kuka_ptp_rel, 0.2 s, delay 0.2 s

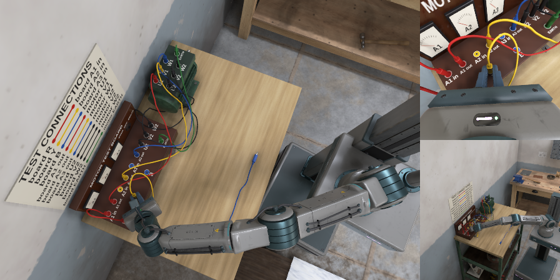R joints 39 70 -26 43 -23 56 83, 461 -666 71, -33 -64 -69, -89 46 1, 11. Torso joints 497. Base. Camera 440 -411 1171, -25 -12 -96, -49 87 2

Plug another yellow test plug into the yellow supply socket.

GRIP(23.1)
